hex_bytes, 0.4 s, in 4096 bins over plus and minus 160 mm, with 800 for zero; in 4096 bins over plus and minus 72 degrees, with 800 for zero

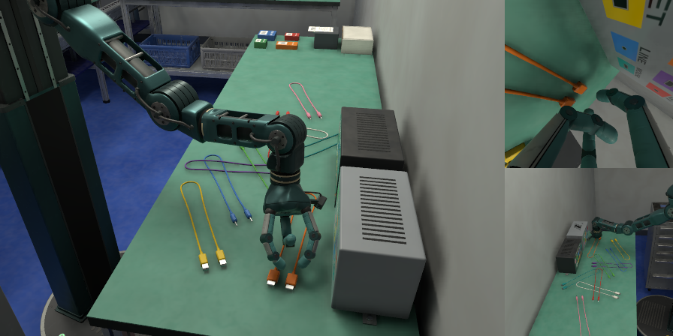R 67 594 569, 5 65 -76, 5 -76 -65, 33, tips 0 29 107, 19 11 152, -19 11 152. Base. Camera 1488, -1 56 83, 100 1 0

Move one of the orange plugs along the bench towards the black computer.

8007D7824800800800C80800800800800800800800800800800800800
